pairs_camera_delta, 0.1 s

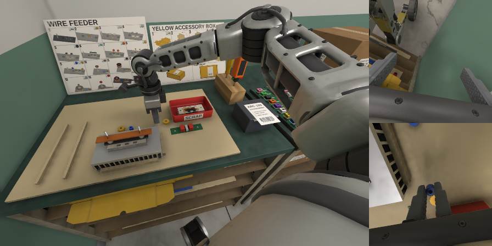R -109 -18 530, 0 71 70, -23 -69 69, 15. L -313 319 -91, 0 71 70, -86 36 -36, 110. Base. Head -30 45. Camera 409, 0 -71 -70

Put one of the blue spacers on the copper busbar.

R: position x=+0 y=-32 z=-34 rotation rx=-0.1 ry=+0.1 rz=+0.0 grip=-15 | L: position x=+0 y=+0 z=+0
